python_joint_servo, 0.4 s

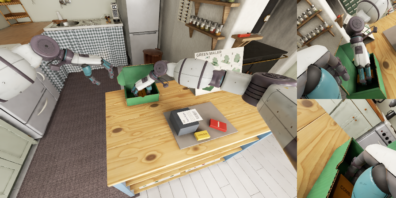R joints 100 44 -82 90 98 -48 -58, 798 -102 38, 27 3 -96, 0 100 3, 51, tips 21 20 153, 30 91 155, 6 92 155. L joints 101 49 -66 97 105 -56 -32, 771 107 223, 8 -24 -97, -31 92 -25, 56, tips 22 -20 153, 30 -97 155, 6 -96 154. Torso joints 419. Base. Head -13 45. Camera 222 -19 573, 69 -16 -71, -22 -97 0
right.servo_j([1.742, 0.764, -1.439, 1.572, 1.716, -0.831, -1.019])
right.gripper.move(0.051)
right.move_thumb(0.021, 0.020, 0.153)
right.move_index(0.030, 0.091, 0.155)
right.move_middle(0.006, 0.092, 0.155)
left.servo_j([1.757, 0.858, -1.154, 1.693, 1.830, -0.972, -0.566])
left.gripper.move(0.056)
left.move_thumb(0.022, -0.020, 0.153)
left.move_index(0.030, -0.097, 0.155)
left.move_middle(0.006, -0.096, 0.154)
torso.move(0.419)
base.move(0.000, 0.000, 0.000)
head.move(-0.225, 0.790)

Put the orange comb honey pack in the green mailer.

right.servo_j([1.730, 0.766, -1.446, 1.572, 1.705, -0.810, -1.027])
right.gripper.move(0.036)
right.move_thumb(0.022, 0.038, 0.151)
right.move_index(0.029, 0.078, 0.152)
right.move_middle(0.006, 0.086, 0.153)
left.servo_j([1.756, 0.858, -1.154, 1.694, 1.831, -0.971, -0.566])
left.move_thumb(0.022, -0.019, 0.153)
left.move_index(0.029, -0.097, 0.154)
left.move_middle(0.006, -0.097, 0.154)
